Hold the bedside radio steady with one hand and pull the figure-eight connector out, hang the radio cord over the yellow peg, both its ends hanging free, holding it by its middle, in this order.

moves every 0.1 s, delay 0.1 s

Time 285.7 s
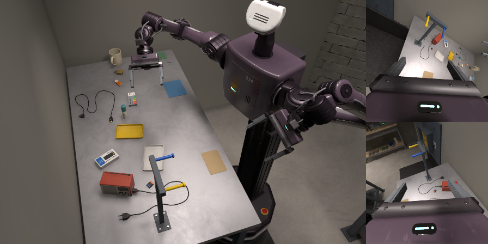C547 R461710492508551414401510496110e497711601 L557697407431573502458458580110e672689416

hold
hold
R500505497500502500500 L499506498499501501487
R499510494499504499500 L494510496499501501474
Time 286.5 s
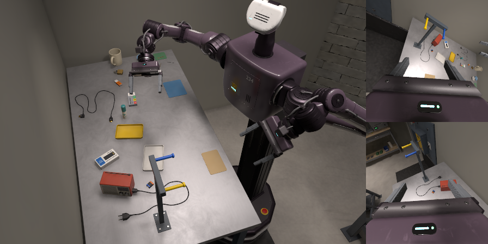C547 R458719489500550413401512507110e499715601 L549704404430571502462460584086e667692407

R489539483498515497500 L466531491494506503500e468500466
R489541483498516498500 L465533491494506503494
R489541482498516498500 L466533493494505503500
R488542481498516497500 L467535496495505503500
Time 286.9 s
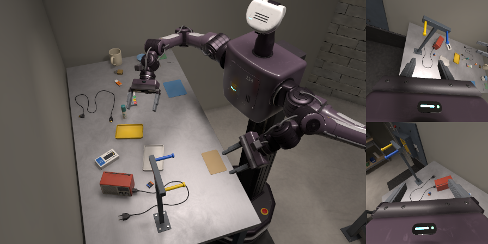C547 R453737481482548414406517529110e502721601 L532717400427569503472466590058e658693396

R487542481498516497500 L470537501495505503500
R487541482498515497500 L473539506496504503497
R488539483499515497500 L476540512496504503500
R488536483499516497500 L478541516496504502500
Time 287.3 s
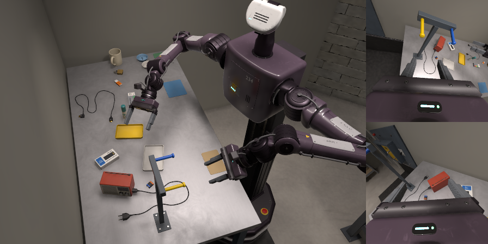C547 R447756474465548419416522549110e501726598 L518733402425566503479472594055e648695387

R488532483501516497500 L480542517496504502500
R488527483502515496500 L480543518496504502497
R487520483504514496500 L480543518497503502500
R487516484505514495500 L480543519497504503500
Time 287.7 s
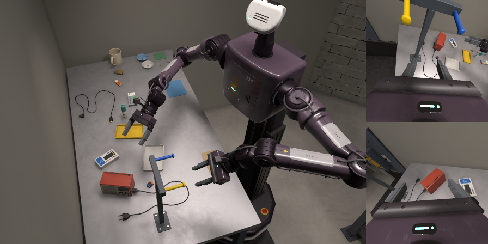C547 R440770466449553432433525570110e501745584 L506754411423564504486478596052e634706380

R488513484506514495500 L480542519496504503500
R489511485506514495500 L480542519496504502500
R489509485506514494500 L480542519497504502500
R489510485506514494500 L479542519497504502497
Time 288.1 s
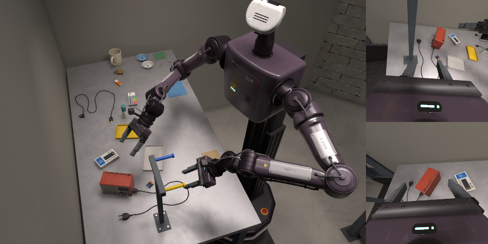C547 R434774460442562447450523583110e498751571 L498770418422562505492482598052e625715379

R489510484507514495500 L477541518496504502500
R489510484507513495500 L475539516496504503500
R490511485506513495500 L472538515496504503500
R491514485506514495500 L469535514496504502500
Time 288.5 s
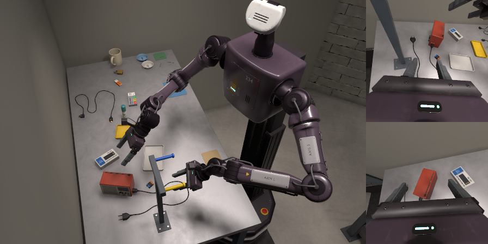C547 R429779453438571467470518594110e494755553 L486787426420560506499488599049e612729382

R490517485507514495500 L466532512496504503500
R490520485507513495500 L464531511496504503500
R491524485506513495500 L464530510496504502500
R492526487506512496500 L465528509496504502500
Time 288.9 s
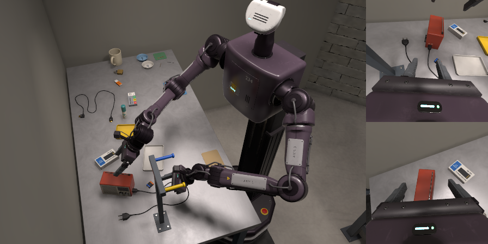C547 R423787446440579488492509599110e490753536 L470802431419558508505494600049e596739388

R494523489506510497500 L471524508497503502500
R496519491504509498500 L477518506498503502500
R498513494503506499500 L485512503498502502500
R499508496502503500500 L491507502
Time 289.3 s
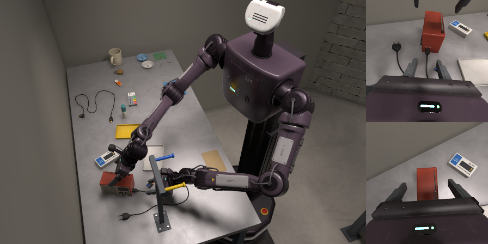C547 R420797442443582504508501600110e489748522 L457812434418556509510499599049e583745396

R500504498501502500500 L496504501
hold
hold
hold
hold
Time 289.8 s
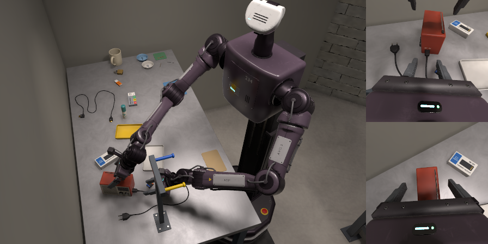C547 R420799441443582506511500599110e489747518 L455813435418556509510499599049e580746398

R502500499
R503500499 L503501499
hold
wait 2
R499504500 L497502500499501500500
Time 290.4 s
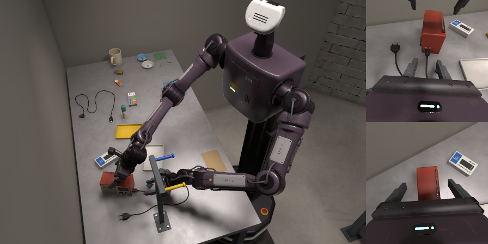C547 R420798441443582506511500599110e489747518 L456813435418556509510499599049e580746398

R497508501500500500496 L492504501499501500495
R495513501 L486506501
R493517501500500500491 L483508502500500501490
R493518501 L484509502
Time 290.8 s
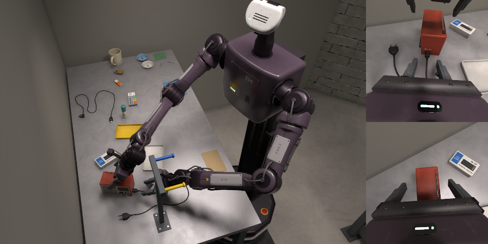C547 R418802442443582506511500599109e489746517 L452815435418556509511500599049e576746401

R493517502500499500497 L487510501500500500487
R493514501 L489509501
R494511501 L491507501
R497508500 L494505500
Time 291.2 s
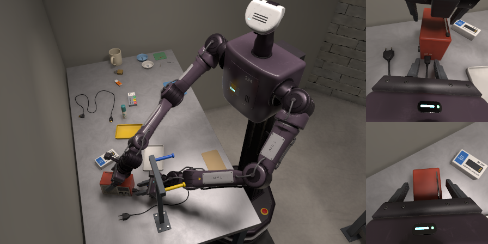C547 R414809442443582506510499600098e489745515 L444819436417556509511500599036e569747407

R499506500 L497504500
L499502500
hold
hold
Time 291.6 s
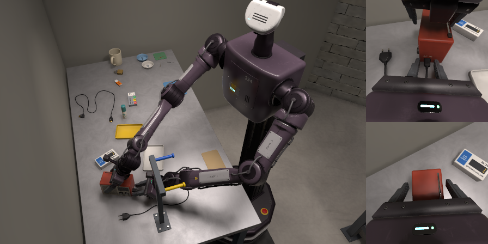C547 R413812442443582506510500600098e489744513 L442821436417556509511500599036e567748410

R501500501500501501460
R501500501500501501460
R502500500500500500460 L502500500
hold
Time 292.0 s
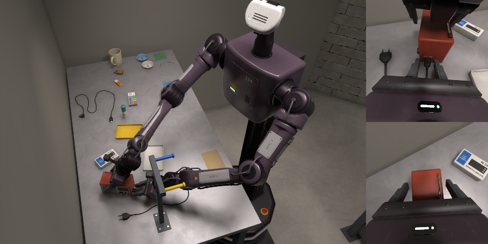C547 R413812442443582506511500599098e489744513 L442821436417556509511500599036e567748410

hold
R501500500500500500460
R501500500500500500460
R501500500500500500490
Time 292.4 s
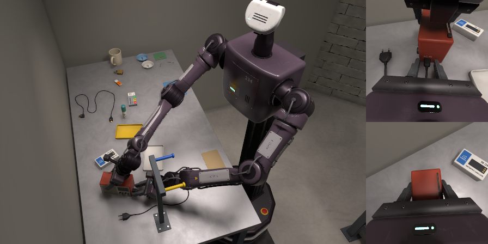C547 R413812442443582506510500599070e489744513 L442821436417556509511500599036e567748410

R501500500500500500490
R501500500500500500490
hold
hold
hold
hold
L502500500500500500464
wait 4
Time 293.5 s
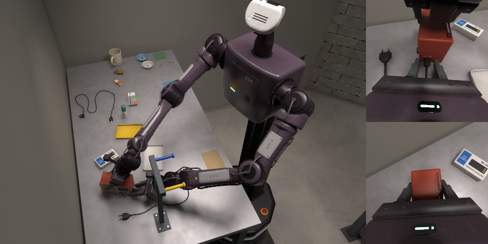C547 R413812442443582506510500599070e489744513 L442821436418556509511500599035e567748410

hold
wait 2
L503500499
R501500500 L505500499
R500500500 L508500499
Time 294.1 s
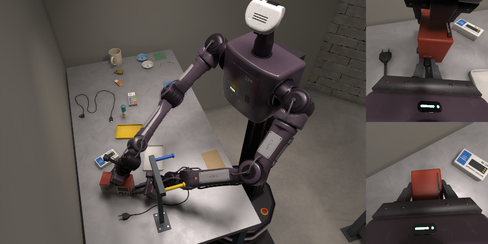C547 R413812442443582506510500599070e489744513 L442821436418556509511500599017e567748410

R499500501 L512500499
R497501502 L515501498
R494501503 L518503498
R493501503 L518503498
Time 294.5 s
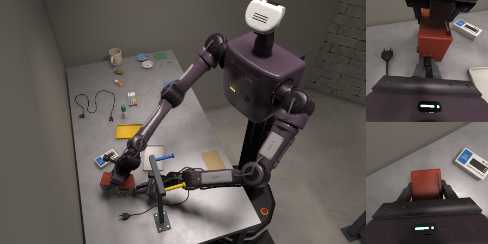C547 R413812442444583505510500600070e489744513 L445820436417555509511500599017e569748408

L514501499
L511500499
L512500499
L511500499
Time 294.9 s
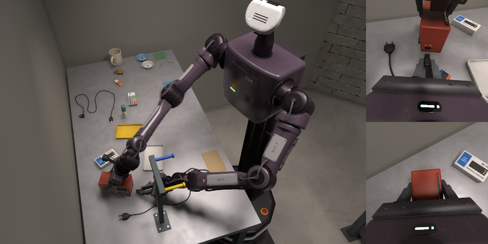C547 R411812442443582506510500599070e489743512 L450821435418556509511501599017e574748404

L508501499
L506501499
hold
hold
